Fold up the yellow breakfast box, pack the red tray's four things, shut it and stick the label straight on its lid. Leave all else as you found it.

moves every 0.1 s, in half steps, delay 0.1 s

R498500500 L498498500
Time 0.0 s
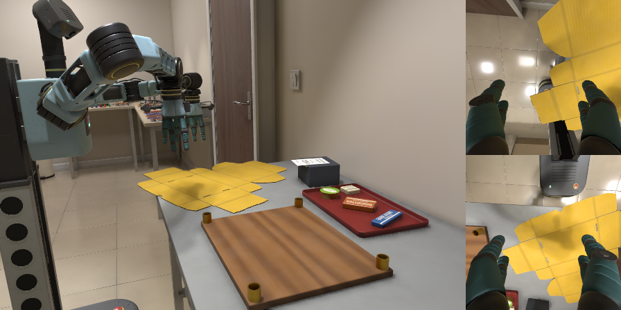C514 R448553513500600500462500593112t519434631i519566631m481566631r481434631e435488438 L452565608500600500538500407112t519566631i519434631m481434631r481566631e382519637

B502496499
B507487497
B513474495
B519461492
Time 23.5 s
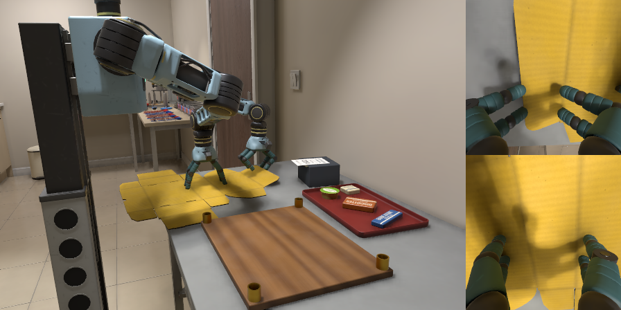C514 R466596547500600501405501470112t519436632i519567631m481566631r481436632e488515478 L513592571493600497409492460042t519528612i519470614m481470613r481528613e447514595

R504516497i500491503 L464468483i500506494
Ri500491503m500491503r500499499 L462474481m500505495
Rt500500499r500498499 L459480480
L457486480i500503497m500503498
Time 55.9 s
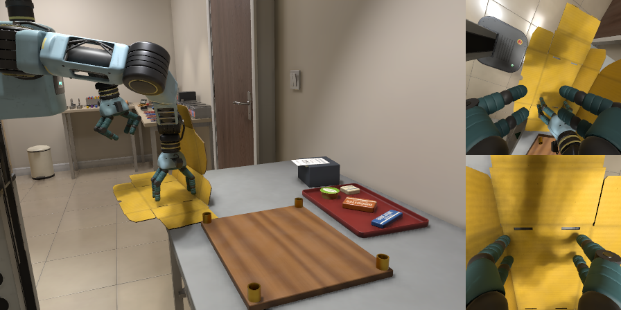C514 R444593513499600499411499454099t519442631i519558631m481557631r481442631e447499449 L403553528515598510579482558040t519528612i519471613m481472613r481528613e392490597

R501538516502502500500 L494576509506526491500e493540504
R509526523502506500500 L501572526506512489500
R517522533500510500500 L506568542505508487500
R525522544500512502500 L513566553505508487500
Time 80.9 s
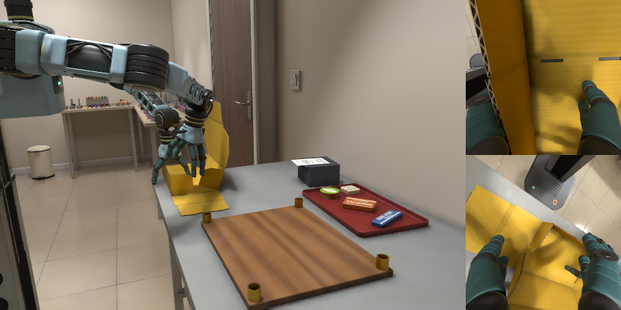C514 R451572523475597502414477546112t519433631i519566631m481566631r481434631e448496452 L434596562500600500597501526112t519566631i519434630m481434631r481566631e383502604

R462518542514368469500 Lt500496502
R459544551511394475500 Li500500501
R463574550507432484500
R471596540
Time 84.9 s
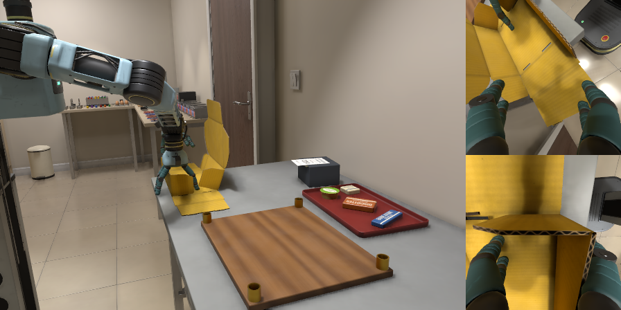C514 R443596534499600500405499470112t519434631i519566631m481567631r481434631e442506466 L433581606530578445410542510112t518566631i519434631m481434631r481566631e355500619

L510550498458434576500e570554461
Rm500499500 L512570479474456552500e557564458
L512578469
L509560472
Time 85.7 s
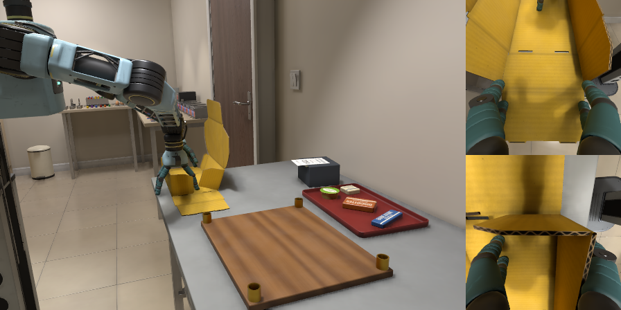C514 R443596534499600500405499470112t519434631i519566631m481566631r481434631e442506466 L435594603521574436405500469112t518566631i519434631m481434631r481566631e366511612

hold
Lt500501500i500499500m500499500r500501500
Lt500507497i500494497m500494497r500506497
Lt500517491i500484491m500484491r500516491
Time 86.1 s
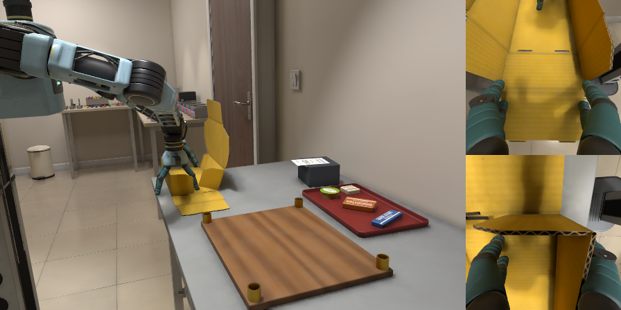C514 R443596534499600500405499470112t519434631i519566631m481566631r481434631e442506466 L435594603521574436405500469112t518568630i519433631m481433630r481567631e366511612

Rm500501500 Lt500523486i500476486m500476486r500524485
Lt500521485i500477484m500477484r500523484
hold
Ri500499499r500503500
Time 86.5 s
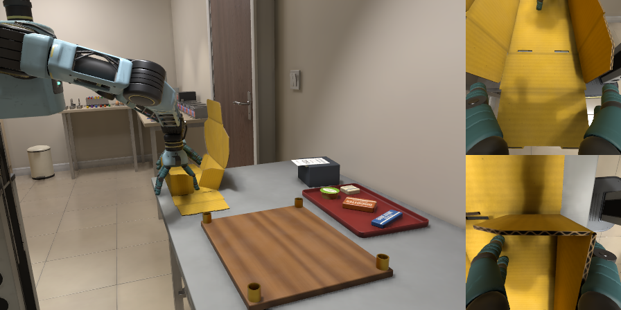C514 R443596534499600500405499470112t519434631i519566631m481567631r481434631e442506466 L435595603521574436405500469112t518592615i519408616m481408615r481591616e366512611

Lt500502498
Li500499499m500499499
Rm500499500r500502501 L502500500500498500500
Ri500501500 L502500498500488500500
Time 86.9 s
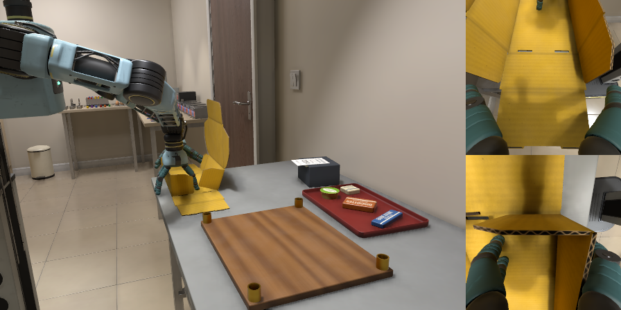C514 R443596534499600500405499470112t519434631i519565630m481567631r481434630e442506466 L435595603521574436405500469112t518592615i519406613m481406613r481594613e366512612

L502500491500476500500
L505502476500468502500
Ri500500501m500499500 L514500467500470500500
L536500476500478500500
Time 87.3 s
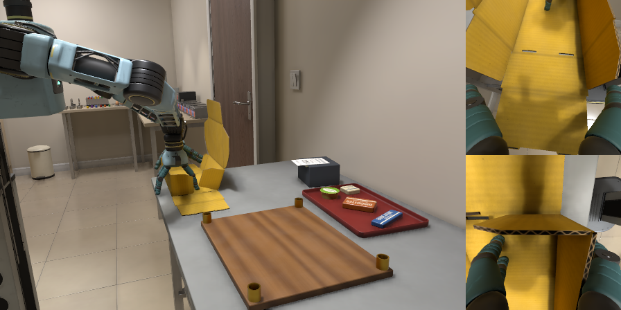C514 R443596534499600500405499470112t519434631i519566630m481566631r481434631e442506466 L436595601529575440410500457112t518592615i519406613m481406613r481594613e361510614

Rr500502502 L551500490500492500500
L548500494500508500500t500503498
Rt499504501 L534500487500522500500t500503497
L520500478500530500500t500502498
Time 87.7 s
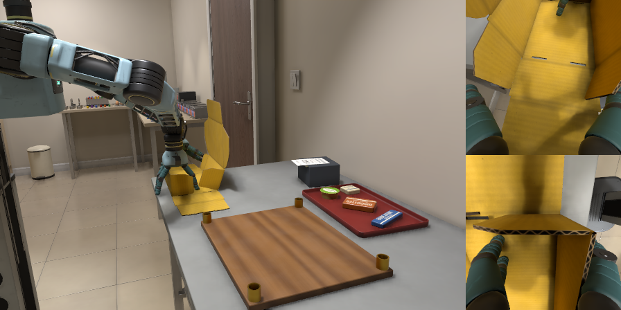C514 R443596534499600500405499470112t519434631i519566631m481565631r481434631e442506466 L442594599529574439410500457112t518595612i519406613m481406613r481594613e366512611

L512500471500530500500
L501496473
Rr500503501 L491494473
Rm500501500 L483492475i500502501
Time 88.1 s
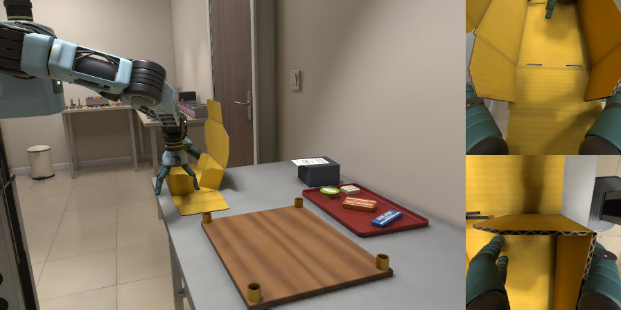C514 R443596534499600500405499470112t519434631i519566631m481565631r481433631e442506466 L442594596521574436405500469112t518594613i519404612m481406613r481594613e370513609

L481490477
Rr500503501 L485494485i500502501
Ri500499500 L492496491t501501499
hold
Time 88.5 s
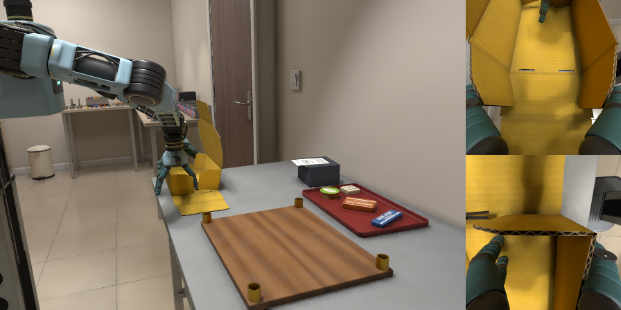C514 R443596534499600500405499470112t519434631i519566631m481567631r481433631e442506466 L440593593521574436405500469112t518594613i519409616m481406613r481594613e367511612

L500500498500502500500i500497497
Rt499503502m500499500r500504501 Lt500501499i500496496
Li500495496
Li500494495
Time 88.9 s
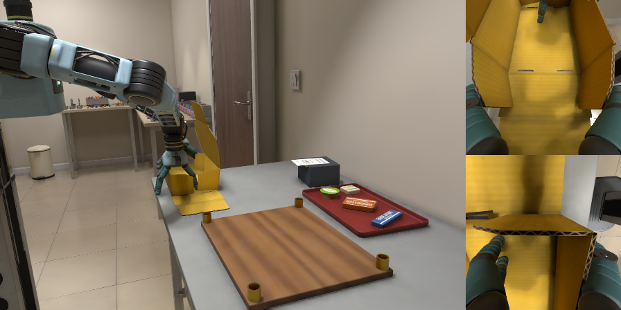C514 R443596534499600500405499470112t519434631i519566631m481566631r481434631e442506466 L440593593520574436405500470112t519595612i519408615m481406613r481594613e366511612

L502500498i500494495
Lt499500500i500501500
Lt500497502i500504504m500502501r500498501
Lt500490509i500512511m500510508r500491508
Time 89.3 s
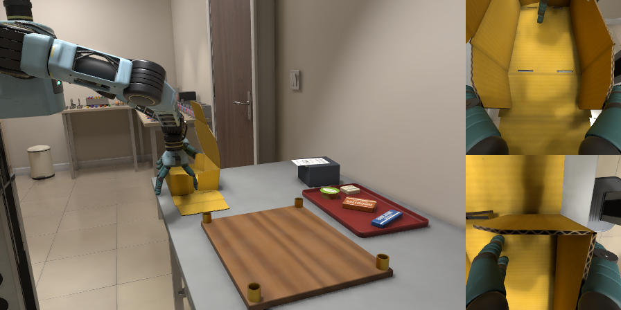C514 R443596534499600500405499470112t519434631i519566631m481566631r481434631e442506466 L440593593520574436405500470112t519594613i519406613m481406613r481593614e366511612

Lt500481514i500520514m500519514r500482513
Lt500476515i500525516m500524515r500476515
Ri500501500r500504502 Lt500480511i500522512m500520511r500480511
Rt498504501 Lm500513506
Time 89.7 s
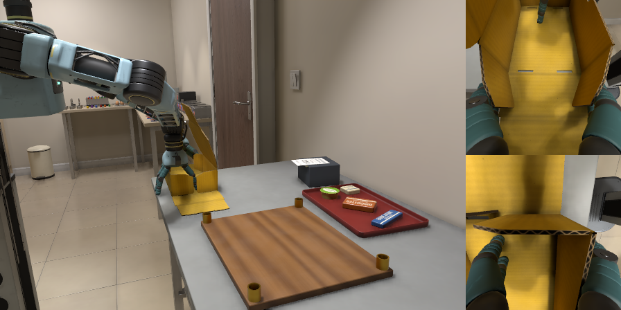C514 R443596534499600499405499470112t519434631i519566631m481566631r481434631e442506466 L440593593520574436405500470112t519571629i519427628m481428628r481572628e366511612

Lt500494503i500509504
Lt500495502i500506503
Rm500501501
Lt500496501i500504502
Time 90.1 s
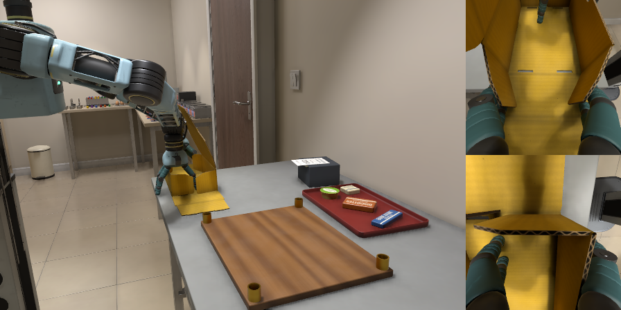C514 R443596534499600500405499470112t518434631i519567631m481566631r481434631e442506466 L440593593520574436405500470112t519567631i519433631m481433631r481567630e366511612

Ri500499501
Rt499504502 Li500504501
Rm500499500r500504502 L502500498t500499501i500501501m500511501r500489501
Ri500499500 L503496493i500501500m500513500r500487500e505490503
L504494489i500501500m500512500r500488500
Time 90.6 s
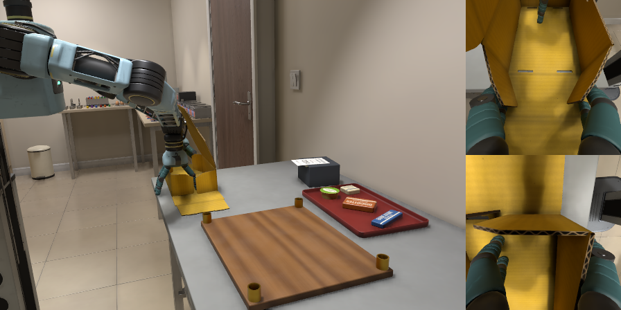C514 R443596534499600500405499470112t518434631i519566632m481567632r481434631e442506466 L440593593520574436405500470112t519567631i519433631m481438631r481562631e366511612

Rm500499499 L504494489t500492503i500512504m500507503r500493503
Lt500482505i500527506m500517505r500482505
Rt499504501 Lt500473505i500540505m500531503r500469503
Li500536503m500529501r500471501
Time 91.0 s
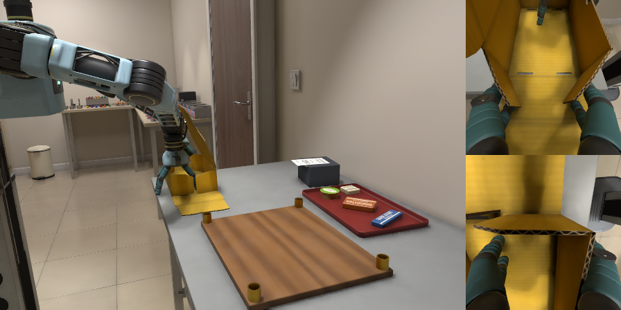C514 R443596534499600500405499470112t518434631i519566631m481565631r481434631e442506466 L440592592520574436405500470097t518558634i519444634m481453635r481547635e367509612

Lt500488500i500519500m500515499r500485499
Ri500500499 Lt500490496i500515494m500509495r500491495
Rm500501500 Lt500492495i500508494m500502496r500498496
Lt501499497i500498497m500493498r500507498
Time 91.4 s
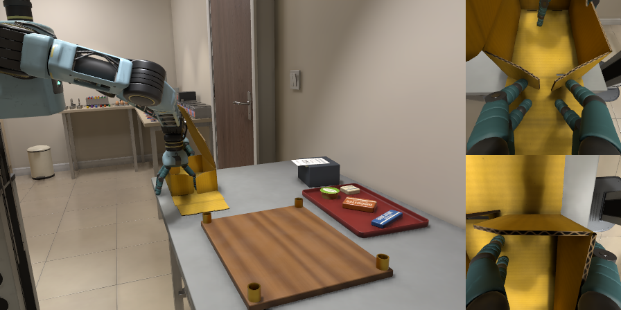C514 R443596534499600500405499470112t518434631i519566631m481565631r481434631e442506466 L440592591520574436405500470051t518539634i519471634m481475633r481525633e367509612

Ri500501500 Lt501506499i500489499m500485500r500514500
Lt500509500i500485501m500483501r500516501
Rt499503502 Lt500508500i500486500m500486500r500514500
Lt500506500i500489500m500490500r500511500
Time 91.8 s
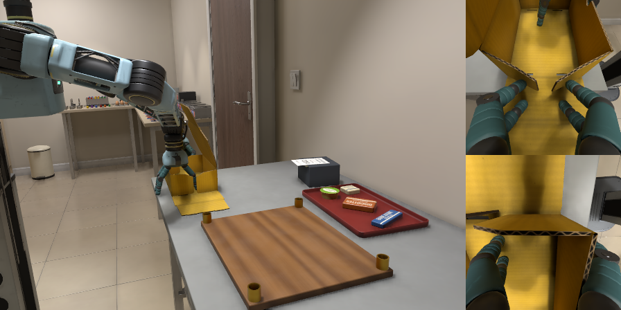C514 R443596534499600500405499470112t518434631i519567631m481567631r481434631e442506466 L440592591520574436405500470065t518544632i519462633m481462633r481538632e367509612

Rm500499501 Lt500490500i500510499m500510499r500490499
Lt500482499i500516498m500518498r500482498
Ri500499501 Li500515498m500516498r500483498
Rt499504501 Lt500512499i500487499m500485499r500515499
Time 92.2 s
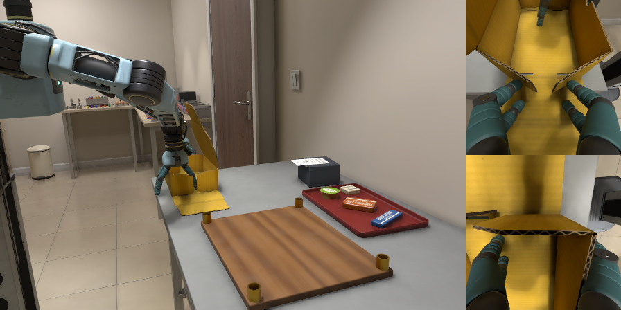C514 R443596534499600500405499470112t518434631i519567631m481566631r481434631e442506466 L440592591520574436405500470053t518535632i519466632m481469632r481532632e367509612

Li500482500m500479500
Lt500517500r500520500
Ri500499500r500505501 Lt500502500i500498500m500496500r500504500
Lt500480499i500518499m500519499r500481499
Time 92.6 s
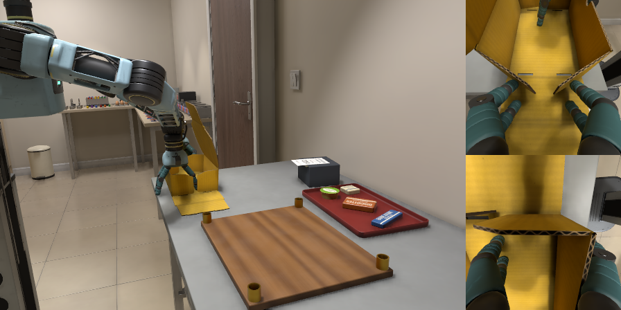C514 R443596534499600500405499470112t518434631i519566631m481566631r481434631e442506466 L440592591520574436405500470082t518550631i519452632m481452631r481548631e367509612

Lt500481500i500518500r500480500
L504502489502500502500t500495500i500505500m500505500r500495500
L509504476505500503500t500514500i500489500m500487500r500513500
Rr500504502 L513504463507500503500t500518500i500485500m500482500r500518500
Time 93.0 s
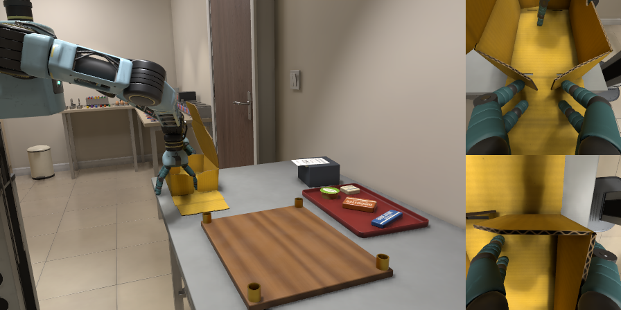C514 R443596534499600500405499470112t518434631i519565631m481566631r481434631e442506466 L440592591520575436405500470057t518537632i519463632m481466631r481534632e367509612

L515502454509500502500t500515500i500486500m500484500r500516500
L516502450509500502500
L517500443511500502500
Ri500501500 L520500437511502504500i500497500
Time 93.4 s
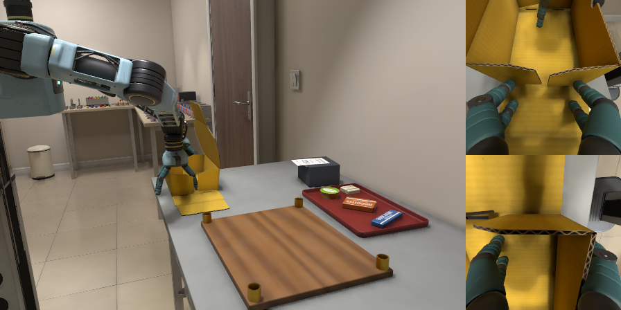C514 R443596534499600500405499470112t519434631i519565631m481566631r481434631e442506466 L442592585519577440405500470089t518554632i519449632m481449632r481552632e368508612

Rr500505503 L522502428513502503500t501501500i500498500
L521500434511500504500
L516500450509500502500
Rm500500499 L510500467
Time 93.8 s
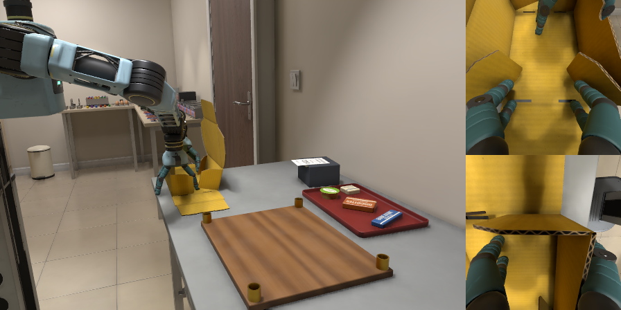C514 R443596534499600500405499470112t519434631i519567631m481566631r481433631e442506466 L445592576517581444404500470091t518554632i519447632m481448632r481553632e372506611

Ri500499500 L507500482502500502500
L503502487502500502500t500502499i500498499m500499499r500502499
Rr500506502 L505502487502500502500t500498500i500505500m500504500r500496500e511492496
L505502487t500494501i500511501m500510501r500489501
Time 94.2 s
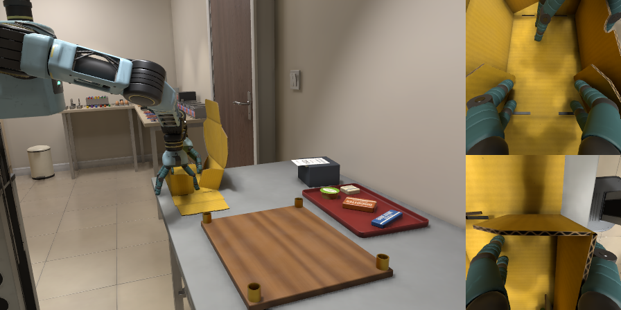C514 R443596534499600500405499470112t519434631i519566631m481566630r481433631e442506466 L446592573517582446405500470092t519555632i519447632m481447631r481553632e373506610

Lt500492501i500512501m500511501r500488501
Rm500500501 Lt500496500i500505501m500505501r500495501
Rr500506502 L502500498t500500499i500498500m500499500r500502500
Rt500504502 Lt500503500i500494500m500495500r500505500
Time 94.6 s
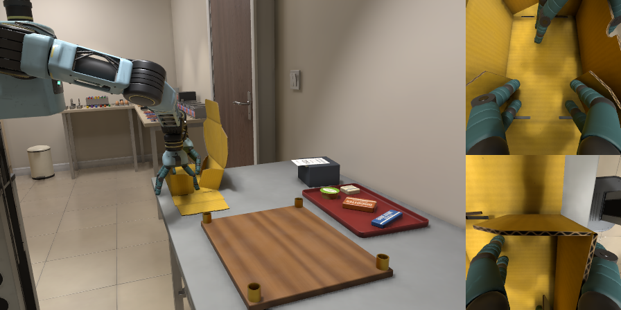C514 R443596534499600500405499470112t519434631i519566631m481566631r481434631e442506466 L446592571517583446404500470074t519548632i519457633m481456632r481544633e374505610

Lt500504499i500493499m500494499r500506499
Rr500506502 Lt500504499i500493499m500494499r500505499
Li500494499r500504499
Lt500503500m500497500
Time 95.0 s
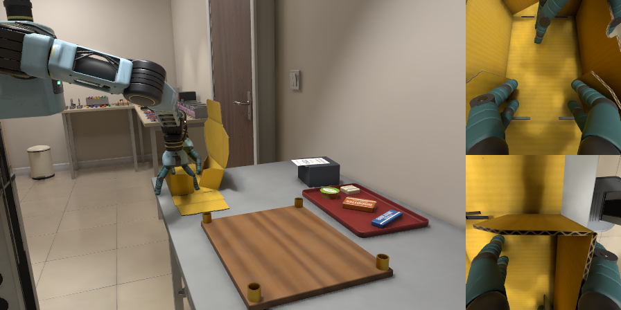C514 R443596534499600500405499470112t519434631i519566631m481566631r481434631e442506466 L446592571517583446404500470083t519551631i519452632m481450632r481550632e374505610

Li500496500m500498500r500503500
Lm500498500
hold
Rt499504501m500499500 L496500511
